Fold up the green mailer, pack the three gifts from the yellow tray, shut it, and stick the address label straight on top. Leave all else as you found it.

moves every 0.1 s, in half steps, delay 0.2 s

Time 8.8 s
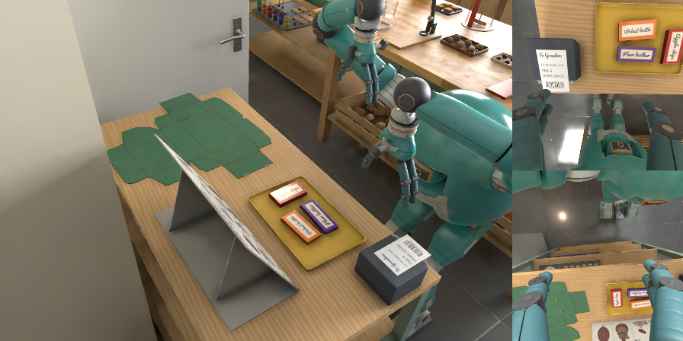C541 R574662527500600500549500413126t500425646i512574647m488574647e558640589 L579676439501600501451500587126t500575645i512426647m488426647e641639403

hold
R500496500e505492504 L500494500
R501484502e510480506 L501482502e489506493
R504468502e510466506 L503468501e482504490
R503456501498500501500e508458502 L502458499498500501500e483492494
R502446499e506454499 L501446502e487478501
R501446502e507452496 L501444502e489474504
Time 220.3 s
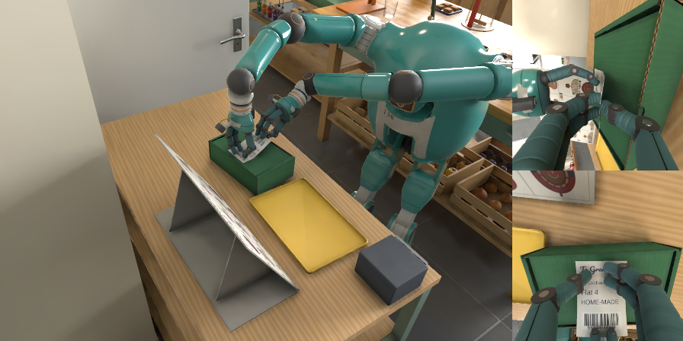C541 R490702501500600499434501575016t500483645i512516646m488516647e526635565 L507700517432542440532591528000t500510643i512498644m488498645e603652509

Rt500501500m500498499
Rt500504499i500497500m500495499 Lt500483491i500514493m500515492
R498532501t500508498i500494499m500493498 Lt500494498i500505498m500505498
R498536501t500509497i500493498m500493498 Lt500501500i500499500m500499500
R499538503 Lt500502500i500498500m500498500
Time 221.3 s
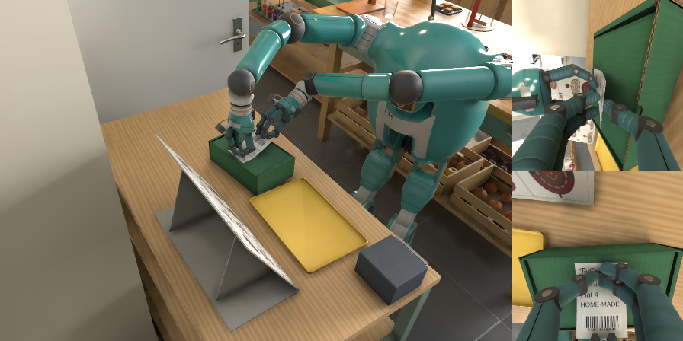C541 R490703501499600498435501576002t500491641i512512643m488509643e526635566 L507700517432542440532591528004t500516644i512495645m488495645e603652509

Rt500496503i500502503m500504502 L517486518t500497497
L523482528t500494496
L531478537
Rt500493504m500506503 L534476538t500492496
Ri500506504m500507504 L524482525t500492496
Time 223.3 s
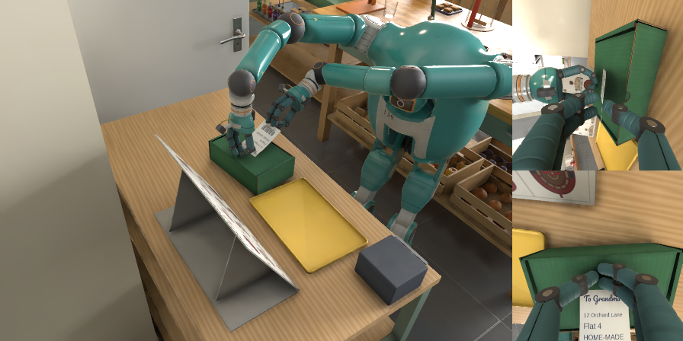C541 R490704500499600498435501576000t500493641i512508642m488508643e526635566 L515694525432542440532591528005t500515643i512493645m488493645e604648507

R497468506 Lt500498499i500500499m500501499
R493448511t500496502 Lt500488496i500506497m500507496
R484446521t500498501i500502501m500501501 Lt500478490i500513492m500514491
R473460530 Lt500472485i500520489m500520488
R476478523 Lt500477487
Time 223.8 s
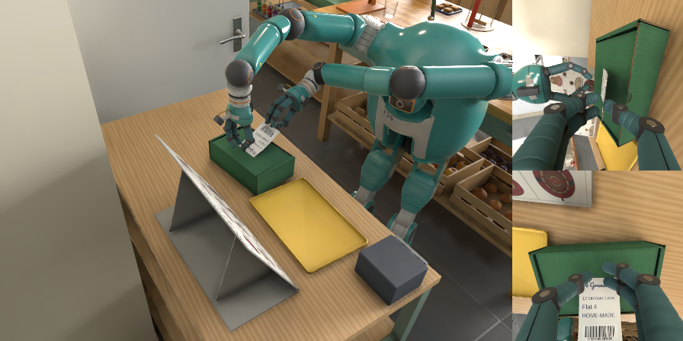C541 R489695502500600499434500575014t500484645i512515646m488515646e526632567 L515694524432542440532591528000t500513644i512496645m488497645e603648507

R490494511 Lt500477487i500519490m500518490
hold
Lm500518490
R494496506 L503500501
R484488516 L504502500
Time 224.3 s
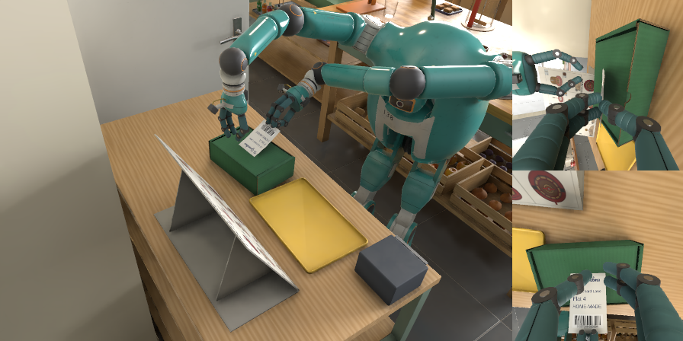C541 R485691506500600500434500575015t500483645i512516647m488516647e526630569 L515694524432542440532591528000t500510643i512498644m488499644e604648507

R477482525 L504502500
R477482525
R482488517
R491496508
hold
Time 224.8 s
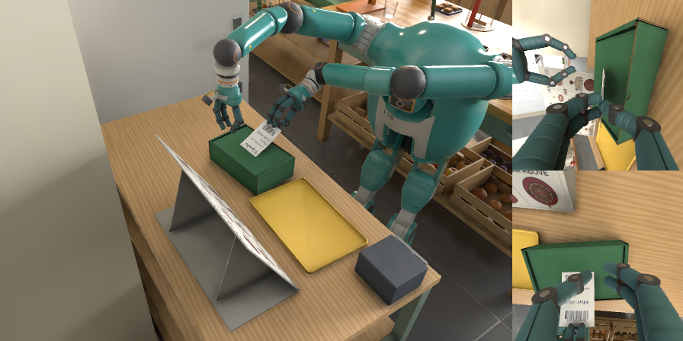C541 R481686511500600499434500575015t500483645i512516647m488516647e525629571 L516694524432542440532591528000t500510643i512498644m488499644e604647507

hold
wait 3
R500504500 L504502502
hold
hold
R500502500 L500502500
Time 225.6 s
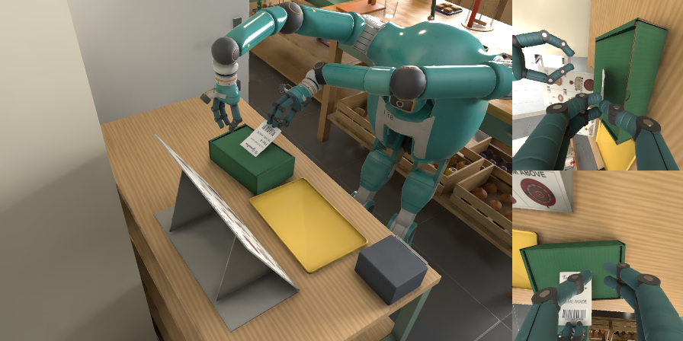C541 R480686512500600500434500575015t500483645i512516647m488516647e525629571 L516694525432542440532591528000t500510643i512498644m488499644e604647507

hold
hold
L491494493
L482486485
L471476475
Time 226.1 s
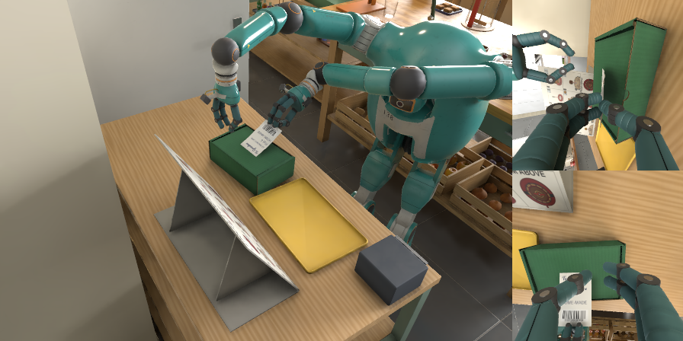C541 R480686512500600500434500575015t500483645i512516647m488516647e525629571 L516694525432542440532591528000t500510643i512498644m488499644e604647507

L465472467
L459482462
L457496463
L472516477
R502502499 L494532494
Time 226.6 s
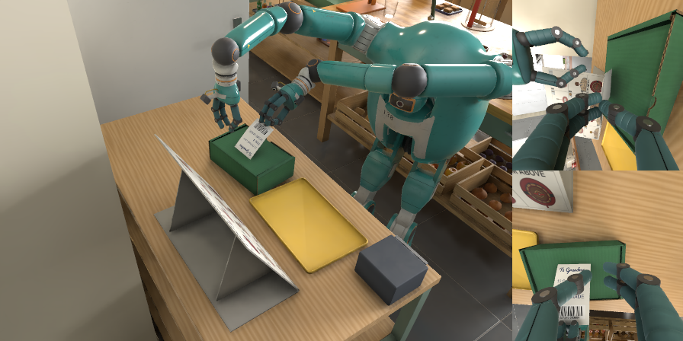C541 R480686512500600500434500575015t500483645i512516647m488516647e525629571 L508689518432542440532591528000t500510643i512498644m488499644e604646507

R511508491 L508538505
R520518479 L513536511
R532528467 L514532512
R537536460 L511526510
R536534463 L506514506
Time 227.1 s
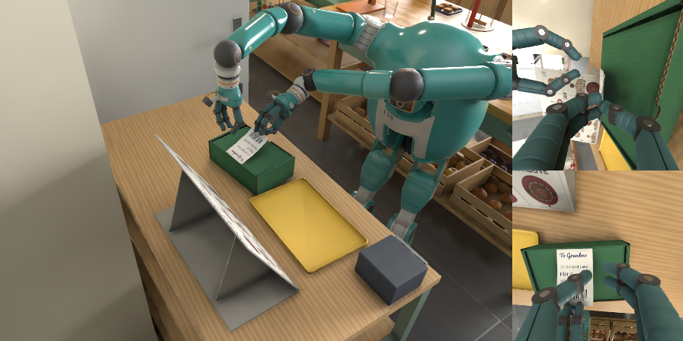C541 R482688510500600500434500575015t500483645i512516647m488516647e525630570 L506696516432542440532591528000t500510643i512498644m488499644e603650508

R530528468
R519516482
hold
hold
hold
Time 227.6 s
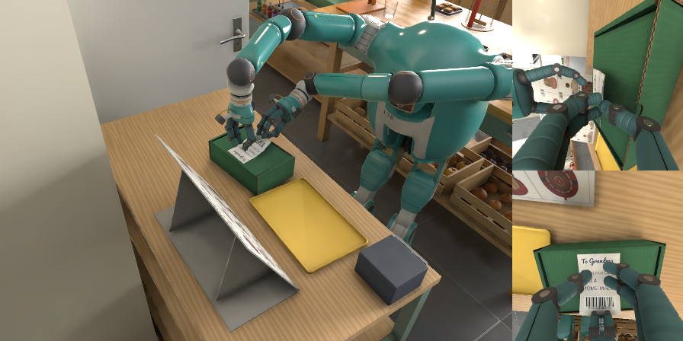C541 R491696501500600500434500575015t500483645i512516647m488516647e527632566 L508700517432542440532591528000t500510643i512498644m488499644e603652508

hold
hold
R498498501
hold
hold
